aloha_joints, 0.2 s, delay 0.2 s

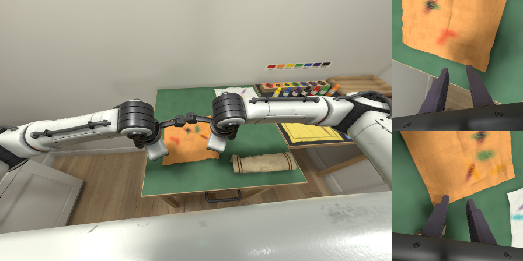R joints 71 32 -84 125 57 -100 23, 400 -110 880, 30 -7 -95, 86 -41 30, 34. L joints 67 32 -80 126 55 -103 20, 396 106 881, 30 6 -95, -88 -37 -30, 34. Torso joints 363. Base. Head -6 54. Camera 142 -7 1322, 58 -6 -81, -10 -100 0
[1.168, 0.555, -1.388, 2.196, 0.960, -1.792, 0.342, 0.27, 1.244, 0.566, -1.463, 2.181, 0.999, -1.742, 0.408, 0.27, 0.363, 0.000, 0.000, 0.000, -0.098, 0.949]

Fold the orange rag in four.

[1.202, 0.501, -1.364, 2.010, 1.039, -1.767, 0.482, 0.27, 1.233, 0.523, -1.392, 1.994, 1.058, -1.743, 0.510, 0.27, 0.364, 0.000, 0.000, 0.000, -0.101, 0.949]
